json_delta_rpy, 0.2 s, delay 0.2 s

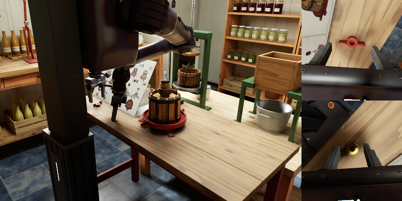R 207 143 29, -15 14 -98, 70 71 -1, 50. L 256 351 51, 0 0 -100, -98 -17 0, 84. Base. Camera -487 -757 564, 67 64 -38, 69 -73 1

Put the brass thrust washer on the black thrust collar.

{"right": {"position": {"x": -0.3, "y": -0.3, "z": -2.6}, "rotation": {"roll": -0.3, "pitch": -0.4, "yaw": 0.1}, "grip": 0.09}}
